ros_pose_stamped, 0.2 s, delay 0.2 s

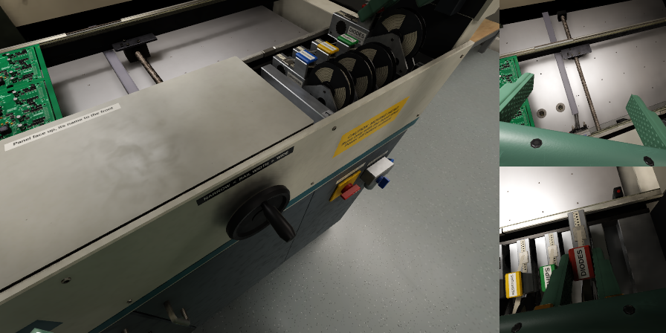R 746 -116 1001, 43 43 -79, 71 -71 0, 24. L 590 341 1184, 56 17 -81, 29 -96 0, 110. Camera 219 14 1192, 58 11 -81, 19 -98 0
right_pose: {position: {x: 0.7455, y: -0.1158, z: 1.0009}, orientation: {x: -0.874, y: -0.361, z: -0.299, w: 0.125}}
right_gripper: {position: 0.0239}
left_pose: {position: {x: 0.5901, y: 0.3407, z: 1.1837}, orientation: {x: -0.941, y: -0.137, z: -0.307, w: 0.047}}
left_gripper: {position: 0.1100}

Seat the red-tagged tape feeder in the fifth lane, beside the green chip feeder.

right_pose: {position: {x: 0.7397, y: -0.1184, z: 0.9908}, orientation: {x: -0.873, y: -0.363, z: -0.302, w: 0.120}}
right_gripper: {position: 0.0000}
left_pose: {position: {x: 0.5894, y: 0.3407, z: 1.1839}, orientation: {x: -0.941, y: -0.137, z: -0.307, w: 0.047}}
